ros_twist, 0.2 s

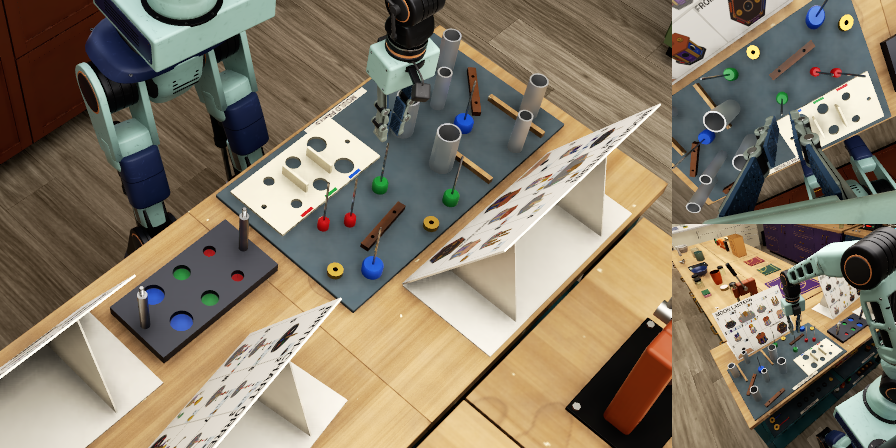R 497 100 182, 0 -1 -100, -12 -99 1, 19. Base. Camera 1296 -801 1539, -41 42 -81, 62 78 9

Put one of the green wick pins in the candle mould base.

twist: {linear: {x: 0.004, y: 0.025, z: -0.009}, angular: {x: 0.00, y: 0.00, z: 0.00}}
gripper: {position: 0.019}
cmd_vel: {linear: {x: 0.000, y: 0.000}, angular: {z: 0.00}}
